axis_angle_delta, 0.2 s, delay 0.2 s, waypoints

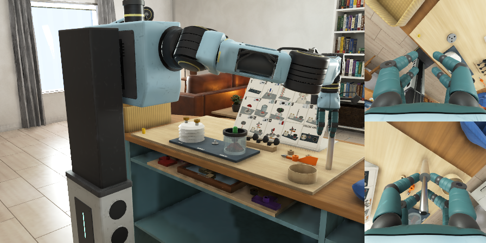R 501 -408 999, 0 0 -100, -86 -51 0, 13, tips 19 -15 130, 19 14 130, -19 5 126, -19 -5 126. L 369 354 1190, 0 0 -100, 73 -68 0, 27, tips 19 22 131, 19 -21 131, -19 -22 131, -19 22 131. Base. Camera -542 -847 1292, 66 71 -23, 73 -68 -2

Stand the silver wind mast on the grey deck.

right position: 0.6 2.1 4.0; rotation: 0.00 0.01 1.00 9.3; gripper: 0.0; thumb: 0.0 1.8 -0.7; index: 0.0 -2.7 -1.4; middle: 0.0 -1.6 -0.9; ring: 0.0 1.5 -0.9
left position: 0.0 0.1 0.0; gripper: 2.8; thumb: -0.1 0.1 -0.1; index: 0.0 0.0 0.0; middle: 0.0 0.0 0.0; ring: 0.0 0.0 0.0
base: 0.0 0.0 -0.1
